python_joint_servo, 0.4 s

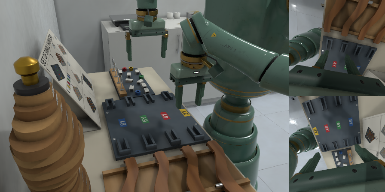R joints 96 25 -90 109 125 -110 39, 418 -65 227, 0 0 -100, 98 -19 0, 110. L joints 62 38 -66 120 115 -130 21, 388 152 145, 0 0 -100, 98 -18 0, 52. Torso joints 355. Base. Camera 759 611 487, -39 -78 -49, -90 44 0
right.servo_j([1.677, 0.445, -1.568, 1.895, 2.190, -1.915, 0.684])
right.gripper.move(0.110)
left.servo_j([1.082, 0.665, -1.157, 2.096, 2.004, -2.277, 0.364])
left.gripper.move(0.052)
torso.move(0.355)
base.move(0.000, 0.000, 0.000)

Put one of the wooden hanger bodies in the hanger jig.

right.servo_j([1.676, 0.443, -1.568, 1.893, 2.190, -1.914, 0.684])
left.servo_j([1.081, 0.666, -1.156, 2.095, 2.003, -2.276, 0.362])
base.move(0.005, 0.012, 0.007)
